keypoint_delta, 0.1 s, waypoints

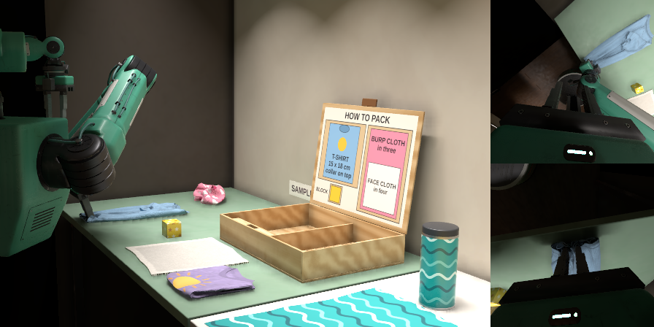R -497 474 1951, 28 95 16, -50 0 87, 14. L -602 154 1988, 0 100 0, 96 0 -27, 40. Base. Camera 493, 0 15 99, 100 0 0

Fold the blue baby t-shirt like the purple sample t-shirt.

R501501501496501502501501493 L499501500500499501500499500 B500500500
